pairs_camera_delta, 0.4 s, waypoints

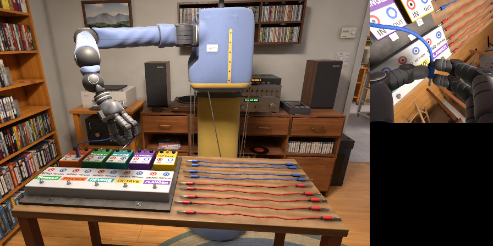R -213 74 852, 50 86 4, 65 -35 -68, 6, tips 0 -16 159, 15 12 159, -15 13 161. Base. Camera 537, -1 -95 -33

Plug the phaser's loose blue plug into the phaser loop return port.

position x=-51 y=-4 z=+4 rotation rx=+15.6 ry=+28.1 rz=-5.9 grip=-6 thumb thumb_x=+0 thumb_y=+15 thumb_z=-10 index index_x=+0 index_y=-9 index_z=-5 middle middle_x=+0 middle_y=-14 middle_z=-8 | base forward=+0 left=+0 turn_left=+0.0
